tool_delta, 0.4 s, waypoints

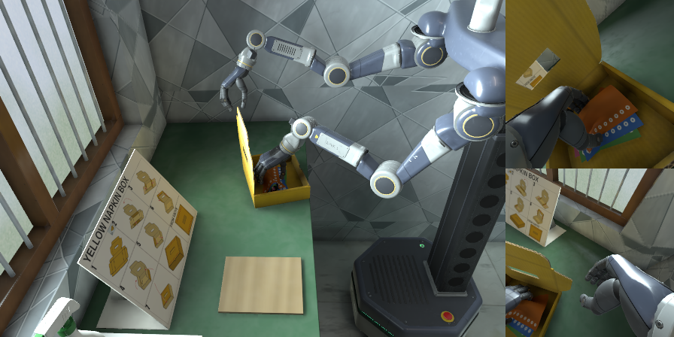R -98 700 1252, 14 94 -32, -99 11 -11, 28, tips 15 25 124, 21 68 125, 4 68 126, -13 69 121, -28 71 110. L 13 899 1090, 0 100 0, 100 0 2, 56, tips 15 -11 124, 21 -83 125, 4 -83 125, -12 -83 121, -27 -85 109. Base. Camera 1730, -4 62 79, 100 6 0

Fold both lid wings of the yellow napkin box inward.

R500500500500500500499t500500500i500499500m500499499r500500500l500500500 L481519420500500500499t500501500i500500500m500500500r500500500l500500500 B500500500
